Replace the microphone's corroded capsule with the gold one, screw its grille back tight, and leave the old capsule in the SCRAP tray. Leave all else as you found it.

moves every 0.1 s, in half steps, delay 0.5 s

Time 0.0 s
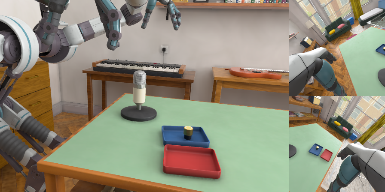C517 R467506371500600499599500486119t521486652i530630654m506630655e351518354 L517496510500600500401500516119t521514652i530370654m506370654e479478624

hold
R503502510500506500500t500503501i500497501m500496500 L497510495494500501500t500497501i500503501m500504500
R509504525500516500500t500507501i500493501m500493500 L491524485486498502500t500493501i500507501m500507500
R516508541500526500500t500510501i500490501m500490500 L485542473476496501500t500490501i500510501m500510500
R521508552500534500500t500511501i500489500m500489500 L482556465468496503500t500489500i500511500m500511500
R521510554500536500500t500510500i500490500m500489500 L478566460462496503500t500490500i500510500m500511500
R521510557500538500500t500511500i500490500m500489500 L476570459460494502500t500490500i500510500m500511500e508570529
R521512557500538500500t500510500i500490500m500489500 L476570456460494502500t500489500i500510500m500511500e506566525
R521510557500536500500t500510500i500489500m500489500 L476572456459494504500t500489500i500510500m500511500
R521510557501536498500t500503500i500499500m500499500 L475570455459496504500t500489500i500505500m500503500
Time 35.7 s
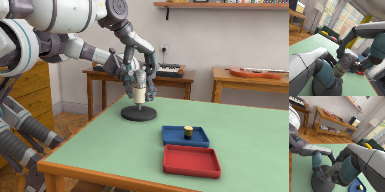C517 R496543456500600499584500554039t522528653i530587655m506587655e392490362 L496560455502544410400501499039t523471653i531412655m507411654e484562614

R501494498500458503500t499508499
R501490498500470503500t499509498e528504509
R501486498500480503500t499510498i500491498e524504509 Lt500464488
R501488498500488503500i500490498m500496499
R500490500t499510498
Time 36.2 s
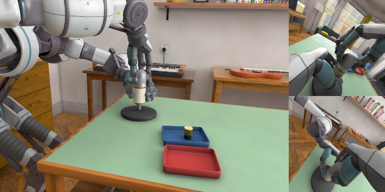C517 R496543456502600500535500594039t522528653i530587655m506587655e399495363 L496560455502544410400501499039t523471653i531412655m507411654e484562614

hold
hold
hold
R500498500t500504499i499495499m500498499
R500500500t500499500i500501500m500501500
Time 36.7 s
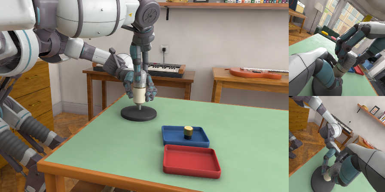C517 R496542455501600500510499599039t522528653i531588655m506588655e405496365 L496560455501544410400501499039t523471653i531412655m507411654e484562614

R500504500499502502500
R503506500i500501500m500501500
R502508501500502503500t500499500i500501500m500501500
R502510501500506503500t500498500i500501500m500502500
R500506500502522501500t500494500i500506500m500506500
R500502500500542500500t500493500m500506500
R500500500500562500500t500496500
R500500503500574500500i499501500
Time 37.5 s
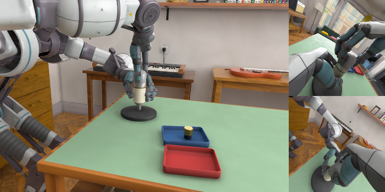C517 R496542455501600500511500599042t522526653i531590655m505589655e405496365 L496560455502544410400501499039t523471653i531412655m507411654e484562614

R503500502501580498500e453488489
R503500502501578498500
R502500501501576498500
R502498504500576500500
R502500504498576499500e503468510
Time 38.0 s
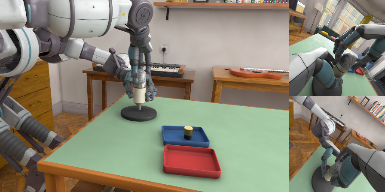C517 R496543455500600500537500593055t522520653i531596655m505595655e400495363 L496560455501544410400501499039t523471653i531412655m507411654e484562614

R503500502498578499500
R504502501498582499500
R504500501498586499500e549458531
R504500501498592499500
R504502501499600502500e582440557
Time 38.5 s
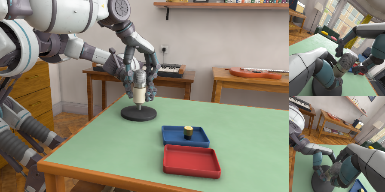C517 R496543456499600501587500549055t522520653i530596655m505596655e392489362 L496560455501544410400501499039t523471653i531412655m507411654e484562614

R504500501499606502500
R504500501497608500500
R504500501496610502500e597436591
R503500500498610503500
R504502498498610503500e584468584 Lt499465488
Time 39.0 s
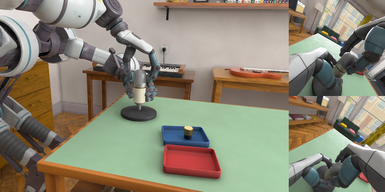C517 R497543456500600501598500478055t522520653i530596655m505596655e400479368 L496560455502544410400501499039t523471653i531412655m507411654e484562614

R502502497498610503500
R501502498498604503500e563490562
R500500500498586503500
R500502500498562503500
R500502500498534503500
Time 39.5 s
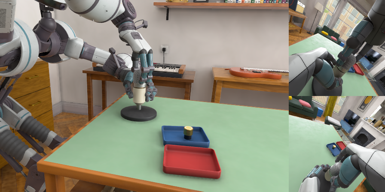C517 R497543456501600502539502408055t522520653i530596655m505596655e422464388 L496560455502544410400501499039t523471653i531412655m507411654e484562614

hold
hold
hold
R503502500502498501500t500503500i500496499m500497499
Rt500505500i500493499m500494499
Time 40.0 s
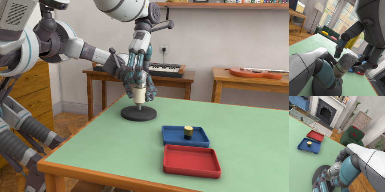C517 R497543455501600500461501408055t522520653i530596655m505596655e434461400 L496560455502544410400501499039t523471653i531412655m507411654e484562614

Rt500505500m500495500
R500500500500494500500t500504500i500496500m500496500
R500500500500476500500t500504500i500501500m500496500e493504489
R502500501500456500500m500496500
R502500501500436500500t499504500m501500500
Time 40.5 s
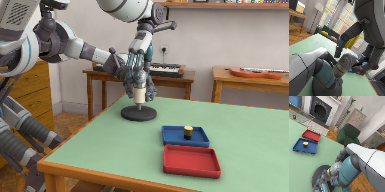C517 R498543455500600500457500410052t522521653i530594655m505594654e435461402 L496560455502544410400501499039t523471653i531412655m507411654e484562614

R502500501498424499500t500512498i500491499m501497499e464504464
R500500500500418497500t501524494i500483497m501492498
R500500500501418498500t502531491i500479495m500488496e449520445
R500500500501418498500t502527492i500483496m500490497
R500500500500418500500t502525493m500490497
